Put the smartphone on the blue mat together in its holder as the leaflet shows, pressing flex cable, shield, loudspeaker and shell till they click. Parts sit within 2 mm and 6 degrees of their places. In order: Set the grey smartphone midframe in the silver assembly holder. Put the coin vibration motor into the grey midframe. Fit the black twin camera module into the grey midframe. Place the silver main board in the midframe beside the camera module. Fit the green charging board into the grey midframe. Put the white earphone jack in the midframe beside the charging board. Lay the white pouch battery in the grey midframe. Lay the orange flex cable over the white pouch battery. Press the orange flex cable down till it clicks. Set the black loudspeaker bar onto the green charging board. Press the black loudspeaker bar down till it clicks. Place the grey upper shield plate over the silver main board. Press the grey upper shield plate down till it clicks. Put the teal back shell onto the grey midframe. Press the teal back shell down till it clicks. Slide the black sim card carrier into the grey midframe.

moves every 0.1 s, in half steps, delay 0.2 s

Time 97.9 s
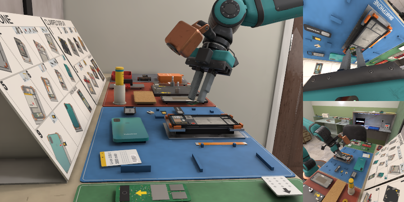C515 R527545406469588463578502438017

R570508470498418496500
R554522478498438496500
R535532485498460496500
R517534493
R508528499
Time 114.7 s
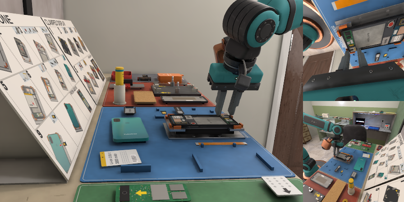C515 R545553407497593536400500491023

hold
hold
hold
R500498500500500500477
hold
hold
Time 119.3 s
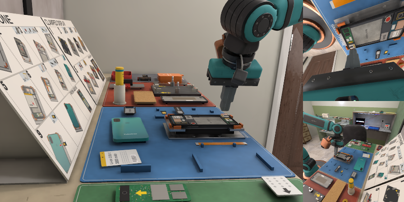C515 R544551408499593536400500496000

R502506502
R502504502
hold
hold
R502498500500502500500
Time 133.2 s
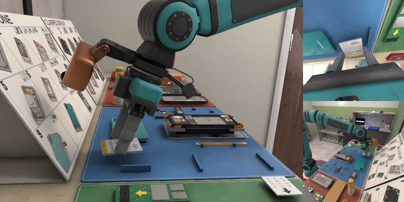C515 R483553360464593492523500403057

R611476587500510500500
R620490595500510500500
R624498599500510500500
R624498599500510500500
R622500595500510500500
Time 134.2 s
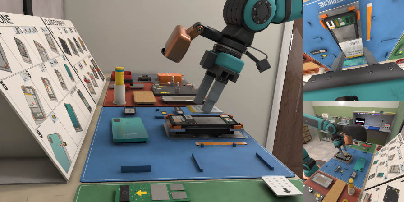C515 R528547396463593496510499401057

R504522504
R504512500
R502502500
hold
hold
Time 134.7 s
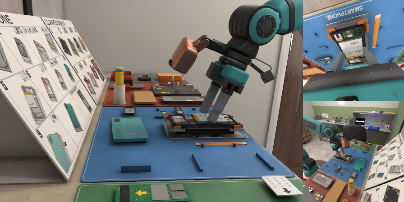C515 R532553398463593497509500400057

hold
hold
hold
hold
R502498500
hold
hold
R502498500
hold
R502500498
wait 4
R504496502
hold
hold
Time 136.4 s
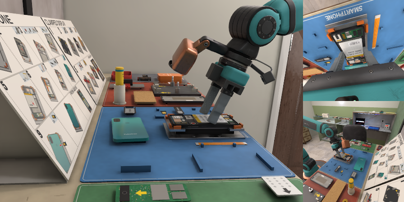C515 R532553398463593497509500400057

hold
hold
R500498500
hold
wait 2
R502498500500500500506
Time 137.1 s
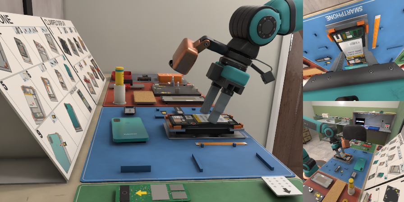C515 R532553398463593497509500400057

hold
hold
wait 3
R502482502
R502464498
R506446479
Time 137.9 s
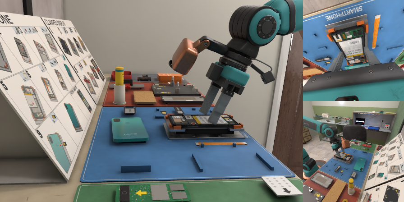C515 R532553398463593497509500400063

R510442455500500498460
R514464425500500496460
R517498404500500496466
R515540417500500496500
R512566443
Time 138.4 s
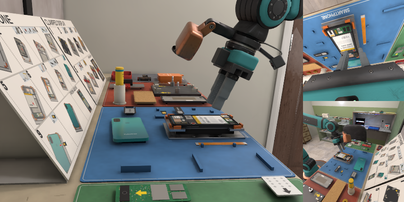C515 R533544389464593497509500400021

R508566473
R505552492
R504530500
hold
R502504500
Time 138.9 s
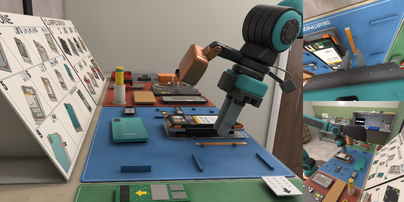C515 R535556379465594497509500400019

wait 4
R500498502
hold
hold
hold
R502512500
R502522500
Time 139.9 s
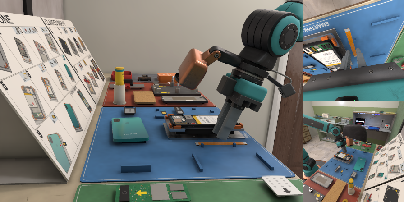C515 R535557379465594497509500400019

R502524500
R502514502
hold
hold
hold
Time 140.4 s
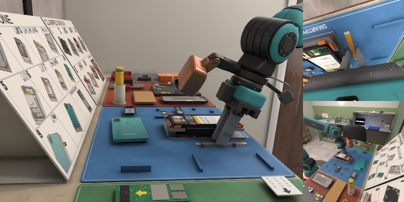C515 R535561379465594497509500400019

hold
R502500500
hold
hold
R502500500500500500491
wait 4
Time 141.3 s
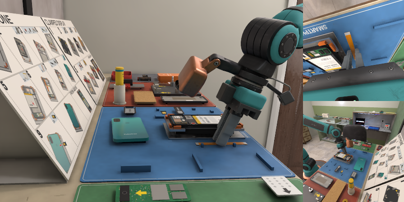C515 R535561379465594497509500400011

R502500502500500500497
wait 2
R502484500
R500466502
R497440510
R492428527
R482440558
R475464584
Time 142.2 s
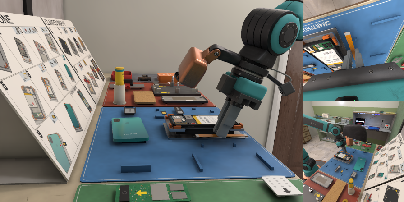C515 R534555380465594497509500400011

R475490588
R480504572
R489514543
R496520520
R500516506
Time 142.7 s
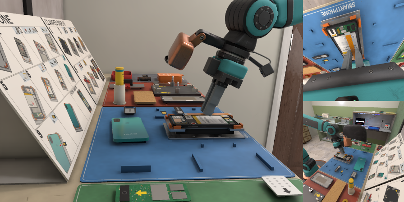C515 R530550396466594496509499400011

R502510500
R502502500
hold
hold
hold
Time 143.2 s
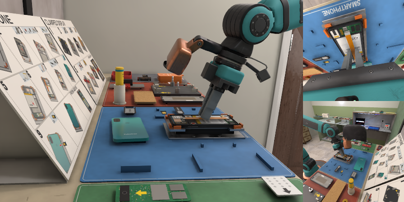C515 R529553397465594497509500400011

hold
hold
R502500500
hold
hold
R502498500500500500506
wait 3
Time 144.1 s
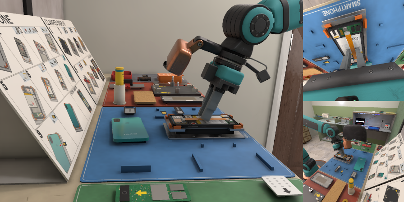C515 R529553397465594497509500400017

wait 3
R502494502
R500490502
hold
R498494500
R498496500
R498496500500500502483
hold
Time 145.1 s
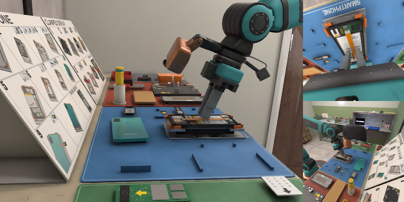C515 R529552397465594497509500400017

R502498500
hold
R502500500
R502502500
R502506500
R502508502
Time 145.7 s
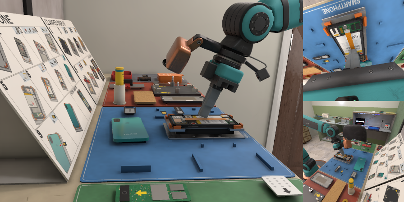C515 R529552397465594497509500400000

R502508502
R502510502
R502512500
hold
hold
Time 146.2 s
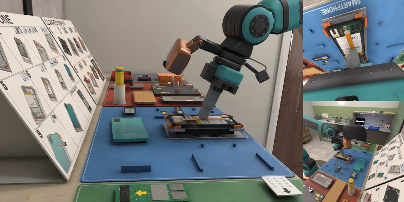C515 R529553397464593497509500400000

R502494500
R500480504500500498500
R496464520
R487454543500500500540
R476464574500500500540
R466480601500498500540
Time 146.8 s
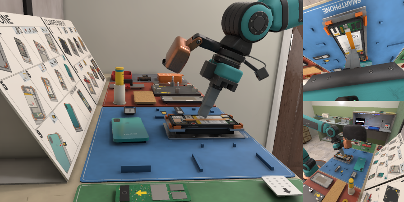C515 R528551398465594497509500400000

R459494618500498498540
R459504622
R464520609
R471534591
R480538558
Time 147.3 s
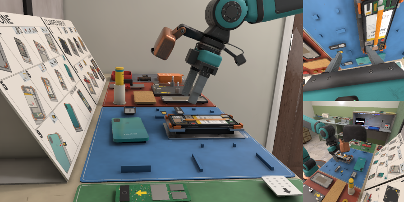C515 R520547422466594496510499400074

R490536529
R499526510
R502514502
hold
hold
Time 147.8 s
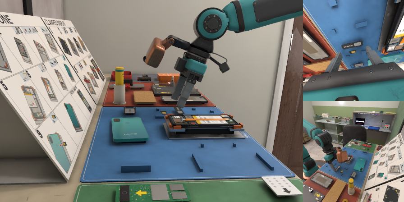C515 R517554431466594496510499400074

hold
R502498500
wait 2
R502510500
R502522500
R502524500
R502514500
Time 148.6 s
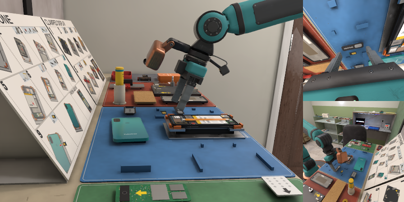C515 R517556431466594496510500400074

hold
R502500500
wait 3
R502498500500500500492
hold
hold
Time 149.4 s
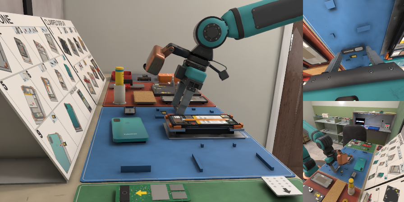C515 R517559431466594496510500400074

R502498500500500500497
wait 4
R502482500
R504464498
R511440489
R522430476
R544440450
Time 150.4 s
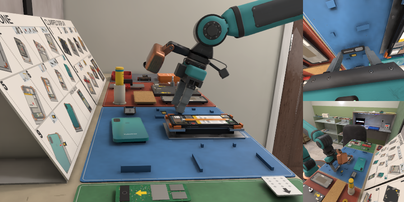C515 R517557431466594496510500400068

R564462425
R581482405
R586492399500498500500
R586498399
R583504405
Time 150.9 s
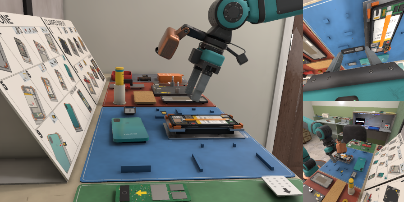C515 R527546419466594497510500400068

R566514425498498500500
R548524446
R526528470
R511526487
R504518498
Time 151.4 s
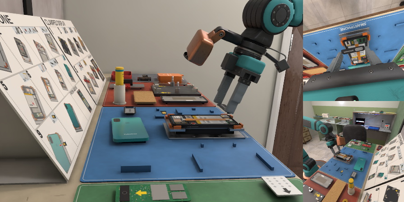C515 R542548401465594497511500401068

R502510500
hold
hold
hold
hold
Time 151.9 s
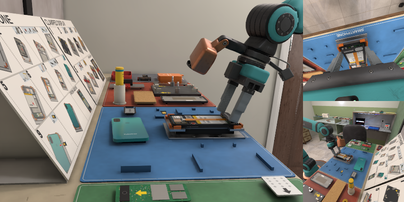C515 R544552399466594496511500401068

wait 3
R502500500
R502502500
hold
R502502502
hold
R502500500500500500506
hold
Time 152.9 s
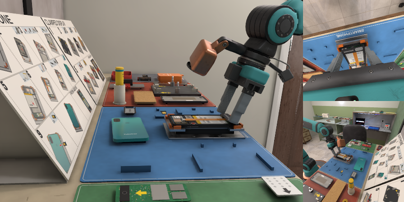C515 R544553399466594496511500401068

hold
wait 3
R502492502
R500486502
R500486500
R498492498
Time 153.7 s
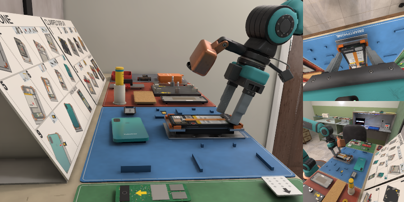C515 R544553399466594496511500401074

hold
hold
R500498500500500500460
R500498502500500500460
R502498502500500500467
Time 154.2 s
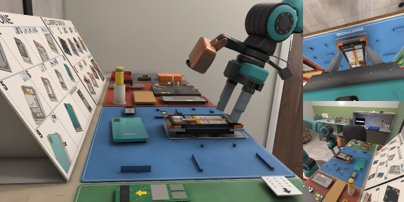C515 R543552399466594496511500401072

R502498500
hold
R502500500
R502504500
R502508502
R502510500
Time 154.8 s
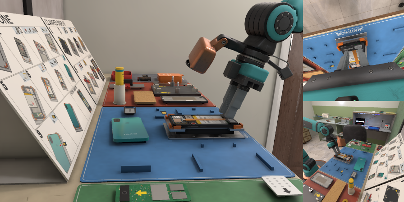C515 R543552399466594496511500401029

R502510500
R502512500
hold
hold
hold
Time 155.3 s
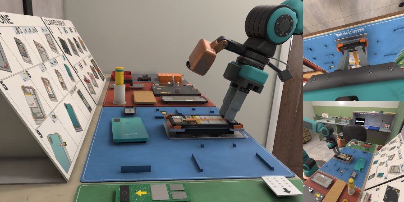C515 R543553399466594496511500401029

R502494502
R500478502
R489460507502492498500
R475448514502480496513
R446458526503458492500
R419476539503440488500
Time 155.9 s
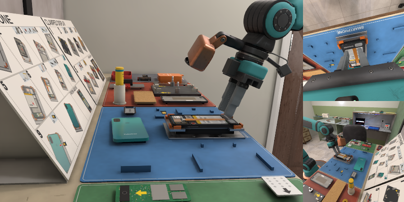C515 R542549400467594496514500401031

R394490551507422483500
R382496557509414483500
R376498560513408483500
R375500562515406485500
R374498560517406489500
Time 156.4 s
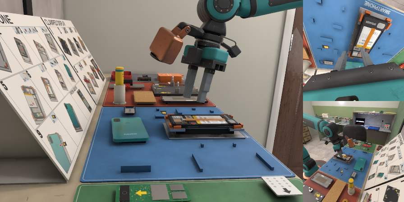C515 R519545410484598486566500425042

R376500560519406490500
R382502557519410492500
R390510553520418494500
R411528543516434499500
R436544531510452501500
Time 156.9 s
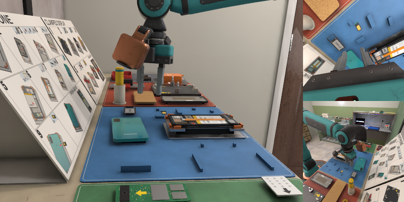C515 R494545423499600493598500480042

R465550519506472502500
R485544509
R498528502502496500500
R502512500
R502504498
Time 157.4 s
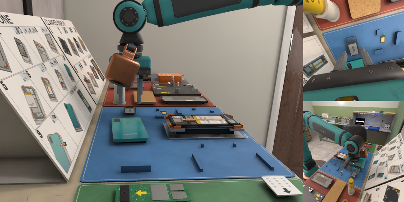C515 R483555428500600500600500509042

hold
hold
hold
R502496500
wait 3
R502512500
R502522502
